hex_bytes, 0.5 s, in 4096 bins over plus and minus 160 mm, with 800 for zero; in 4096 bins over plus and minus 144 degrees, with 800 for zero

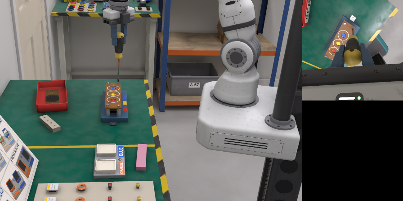R -102 461 1392, -1 100 0, 73 0 68, 31. Base. Camera 691, 2 45 89, 100 -4 0

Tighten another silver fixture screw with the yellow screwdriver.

81B7D98038007FFB88FEE800800800
